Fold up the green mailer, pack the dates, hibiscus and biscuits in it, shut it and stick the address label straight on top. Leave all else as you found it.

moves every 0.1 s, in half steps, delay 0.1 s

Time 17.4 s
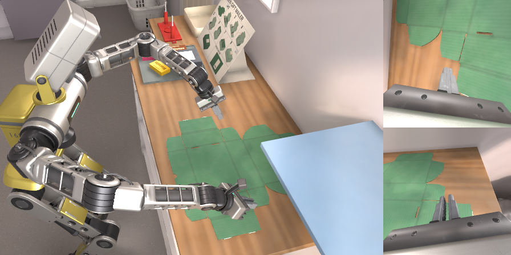C545 R557744407576559528538494408008e449686379 L533746514547588491413544476000e453693566

R536514496513526501500
R512506498504510500500
hold
hold
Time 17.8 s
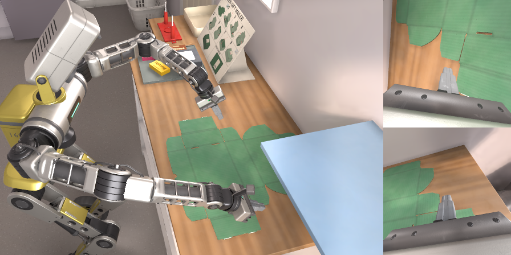C545 R562746407579557522526500404000e452687384 L533746514547588491413544476000e453693566

hold
R501520498 L503520499
R503540497 L504540500
R503548499 L504548500
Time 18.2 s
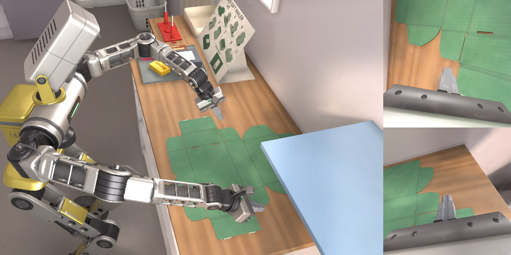C545 R562748407579557522527500404000e453688384 L533749514547588491413544476000e453694566

R500536500 L501536498
R492518499 L491520496
R483506495 L481508494
R465508490498490504500 L459508489
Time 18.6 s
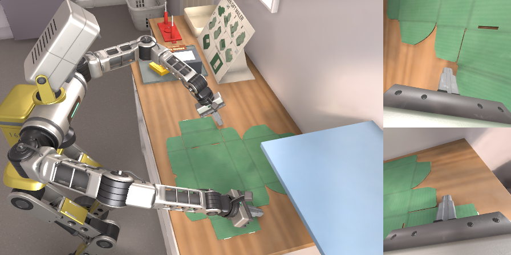C545 R561754407580556522527500404000e453692384 L533754514548587491414545476000e453697566

R452508486497478507500 L442508484
R443508485496472509500 L432508480500498504500
R445510487497470507500 L434508481
R445508487497470507500 L435508483
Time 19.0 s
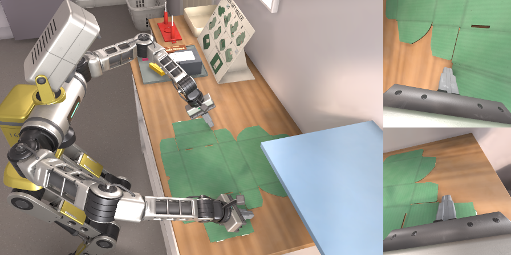C545 R551754404573559534543499410000e446694370 L521754510548587492414545475000e450697571

R443510485496472509500 L435508483501498503500
R443510485496472509500 L435508483
R447510486497472507500 L439508485e492496508
R466502492498482506500 L461502490e497492503
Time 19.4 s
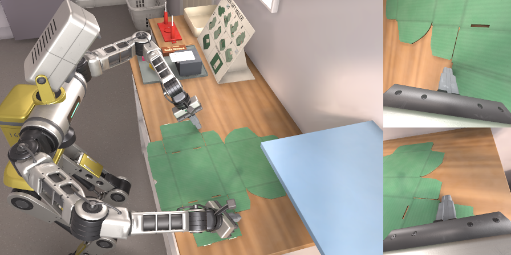C545 R540753401562563546560500420000e439697362 L508754507548587492415545474000e447696574

R485492500498492504510 L483488495501500503510
R490462513499492502509 L489454485500500500507
R483438525497488501524 L482426464499500497509
R466454549497478503500 L468440432497502492500
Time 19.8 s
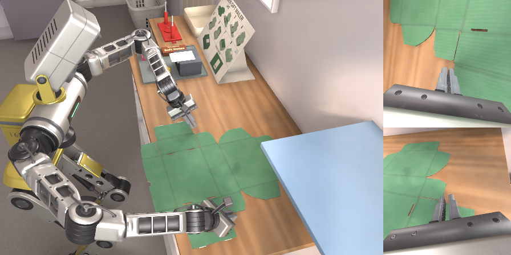C545 R537748402559564550565500424008e437695360 L505748504548587492415545474006e447694574

R450490572496470505540 L455474407497504488515
R443508584497464503500e505488504 L449492396497506486500e544488432
R442506586497464503525e507488509 L446492392497506486514
R442506586497464503500e509496510 L448490393495504485500
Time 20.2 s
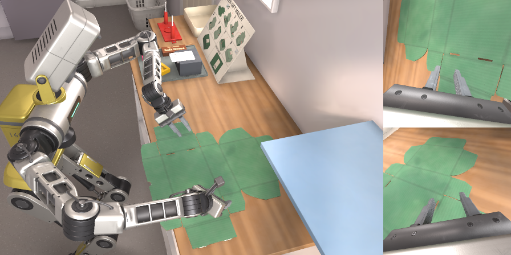C545 R525746420543567560582499443084e437690361 L494741481557582488419553476047e457690559

R443506584495464502526e515498515 L448492393495504485514
R443506584495464502500e518500519 L445494394497504486500
R448506578496466505500e519504521 L441496397497504486514
R466504549498478504500e512502514 L437500402501504483500
